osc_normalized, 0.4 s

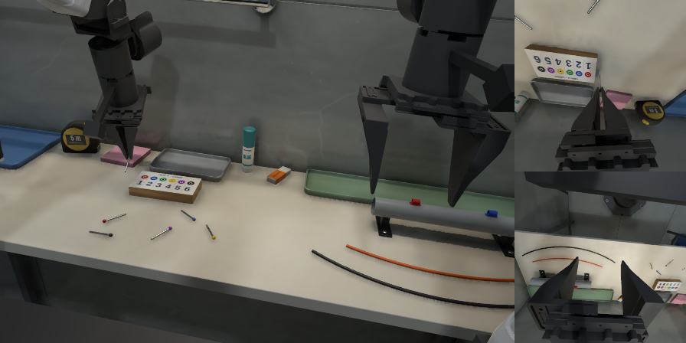R 283 -260 199, -2 2 -100, 0 100 2, 75. L 497 170 69, 29 4 -96, -27 96 -4, 4. Camera -55 -148 382, 86 12 -49, 18 -98 7

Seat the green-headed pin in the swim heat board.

[0.000, 0.000, 0.000, 0.000, 0.000, 0.000, -1.00, 0.275, -0.282, 0.016, 0.085, -0.443, -0.278, 1.00]
